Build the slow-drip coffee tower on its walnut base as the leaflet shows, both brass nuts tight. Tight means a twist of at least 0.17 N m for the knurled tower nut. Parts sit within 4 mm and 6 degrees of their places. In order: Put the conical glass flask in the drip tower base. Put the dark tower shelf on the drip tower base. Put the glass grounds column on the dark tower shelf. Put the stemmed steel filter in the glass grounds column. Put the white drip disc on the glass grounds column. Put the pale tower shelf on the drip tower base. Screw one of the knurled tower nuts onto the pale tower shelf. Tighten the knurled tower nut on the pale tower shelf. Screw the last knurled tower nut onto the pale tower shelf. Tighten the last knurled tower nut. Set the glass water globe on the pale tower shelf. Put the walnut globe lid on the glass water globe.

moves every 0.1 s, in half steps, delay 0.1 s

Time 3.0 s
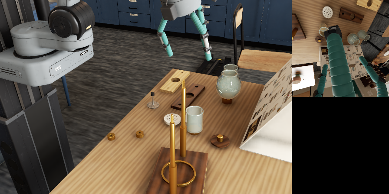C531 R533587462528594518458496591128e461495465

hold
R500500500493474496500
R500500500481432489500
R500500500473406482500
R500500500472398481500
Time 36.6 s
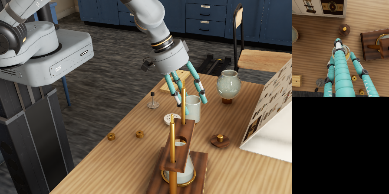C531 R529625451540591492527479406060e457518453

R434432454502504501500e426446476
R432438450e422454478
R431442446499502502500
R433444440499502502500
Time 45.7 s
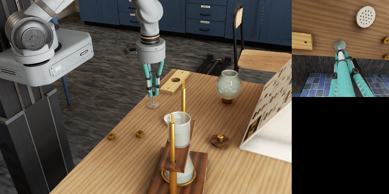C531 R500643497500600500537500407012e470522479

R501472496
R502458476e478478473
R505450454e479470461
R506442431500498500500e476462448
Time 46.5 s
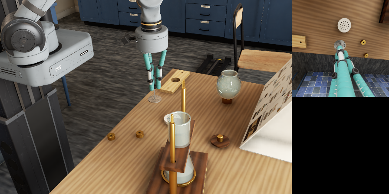C531 R502625478500600501540501408012e461511463

R508444407499496502500
R506444407499496502500
R504444409497496500500
R504442409497496500500
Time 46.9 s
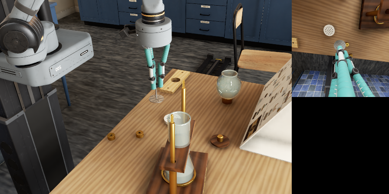C531 R504612458500600501543501410011e455505452

R503440410499496502500
R505438412499496502500
R505438412
R507440411497496500500
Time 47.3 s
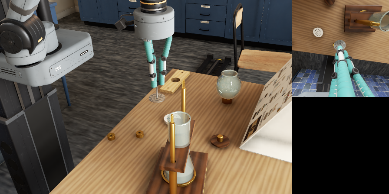C531 R504599438500600501546501411012e450502444

R511444410500496500500
R523452406500496500500
R532464404499496502500
R543484410
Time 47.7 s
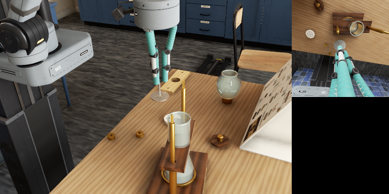C531 R506586419501600502548501412012e451503436

R549502421497498500500
R540516447
R523520473
R511512491
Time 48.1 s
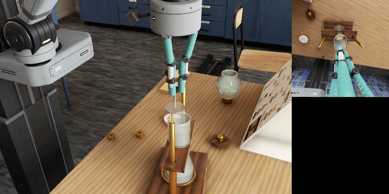C531 R515585402499600501550502413012e463510428

hold
hold
hold
R502510501
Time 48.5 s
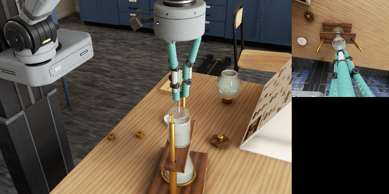C531 R516587401500600500550500413012e464511428

R502518504500500497500
R502520504
R502516501
R500514500
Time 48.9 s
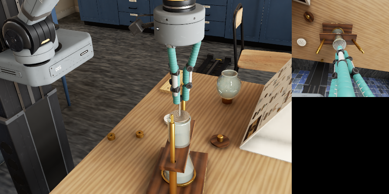C531 R516590402501600500550499413012e463511428

R500512500
hold
hold
hold
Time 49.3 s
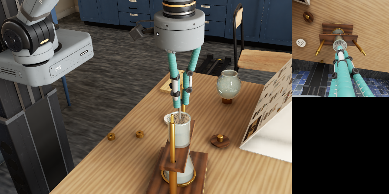C531 R517592402501600500550499413012e463511427

R500514500
R500528500e501514493
R500538500
R500542500
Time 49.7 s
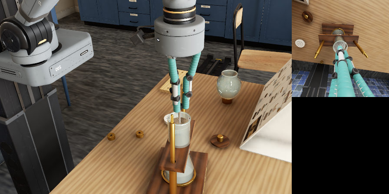C531 R517596402501600500550499413012e463513427

R500546500
R500544500
R500532500
R500520500
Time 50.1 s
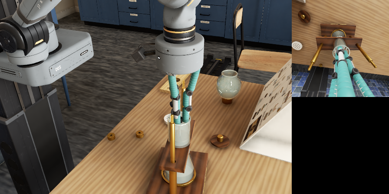C531 R517606402501600500550500413012e464516425

hold
hold
R500506500
hold
R500506500500500500510
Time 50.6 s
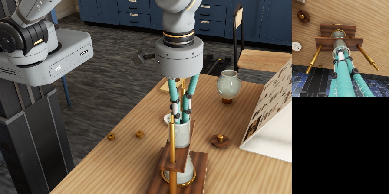C531 R517607402502600500550499413012e464516425

R500506500500500500505
hold
hold
hold
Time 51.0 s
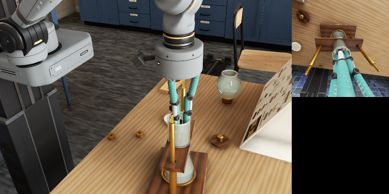C531 R516608402501600500549499413017e464516425

hold
R502484501
R500468500
R497456503
R492452509498500499500
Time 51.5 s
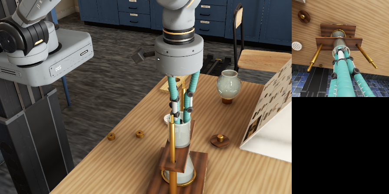C531 R517604402502600500550499413017e464515426

R475456529492500493500
R457462553486500485500
R448474576486498480500
R454488590487498478500
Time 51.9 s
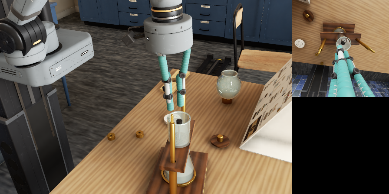C531 R512595408507600494549491413017e453506432

R483510596490498478500
R513530595493498478540
R534550590497498479540
R539562584502498483540e524522531
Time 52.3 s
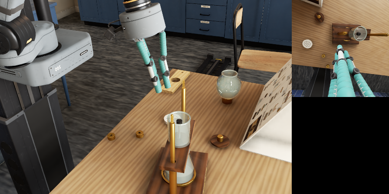C531 R507597428525596485548474416018e437499444

R536572578507498492540
R530580576513498503540
R523586575514498515540
R515588571515498523534
